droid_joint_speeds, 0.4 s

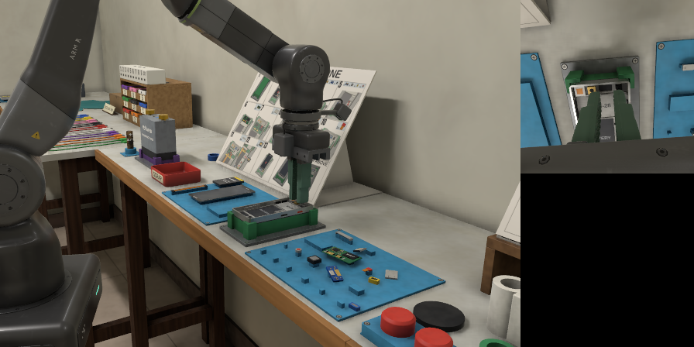R joints -16 33 89 0 58 -7, 534 69 54, 0 0 -100, 39 -92 0, 13. Torso joints 345. Camera 340 -779 333, 14 95 -27, 99 -14 0

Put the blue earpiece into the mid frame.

[0.46, -0.04, -0.02, 0.00, 0.07, -0.55, 0.81, 0.000]
